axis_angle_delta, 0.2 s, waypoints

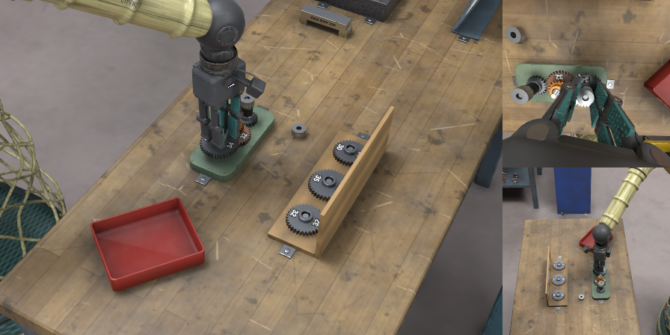R 742 79 83, 1 -1 -100, -25 -97 0, 26. Base. Camera 1270 -796 1042, -33 61 -72, 87 49 2

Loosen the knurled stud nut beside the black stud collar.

position: -0.3 -0.1 0.0; rotation: -0.02 0.03 1.00 28.0; gripper: 0.0
base: 0.0 0.0 0.0
